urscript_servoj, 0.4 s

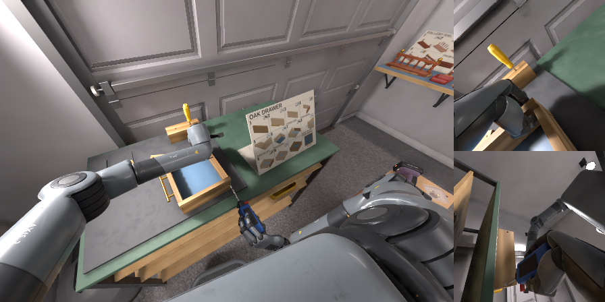R joints 19 64 -103 96 -123 -90 96, 273 -156 46, 98 17 3, -16 80 57, 34, tips 1 20 121, 25 66 124, 6 77 124, -14 67 120. L joints 68 18 -83 73 32 -69 89, 654 -70 71, 2 1 -100, -99 -10 -2, 8, tips 17 -34 122, 25 -59 126, 6 -57 126, -13 -55 122. Torso joints 722. Base. Camera 125 -26 634, 62 -22 -75, -33 -94 0
servoj([0.3323, 1.1149, -1.8050, 1.6735, -2.1524, -1.5791, 1.6719]) # right
rq_move(164) # right
set_thumb([0.001, 0.020, 0.121]) # right
set_index([0.025, 0.066, 0.124]) # right
set_middle([0.006, 0.077, 0.124]) # right
set_ring([-0.014, 0.067, 0.120]) # right
servoj([1.1839, 0.3112, -1.4419, 1.2753, 0.5611, -1.2019, 1.5546]) # left
rq_move(234) # left
set_thumb([0.017, -0.034, 0.122]) # left
set_index([0.025, -0.059, 0.126]) # left
set_middle([0.006, -0.057, 0.126]) # left
set_ring([-0.013, -0.055, 0.122]) # left
set_torso([0.722])
set_base([0.000, 0.000, 0.0000])

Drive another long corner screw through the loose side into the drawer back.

servoj([0.3156, 1.1231, -1.8186, 1.6818, -2.1775, -1.5945, 1.6659]) # right
rq_move(204) # right
set_thumb([0.018, 0.067, 0.102]) # right
set_index([0.023, 0.044, 0.115]) # right
set_middle([0.006, 0.062, 0.121]) # right
set_ring([-0.014, 0.062, 0.119]) # right
servoj([1.1835, 0.3086, -1.4386, 1.2833, 0.5721, -1.2079, 1.5529]) # left
rq_move(255) # left
set_thumb([0.023, -0.074, 0.098]) # left
set_index([0.022, -0.027, 0.109]) # left
set_middle([0.006, -0.038, 0.116]) # left
set_ring([-0.012, -0.046, 0.118]) # left
set_base([0.000, 0.000, -0.0003])
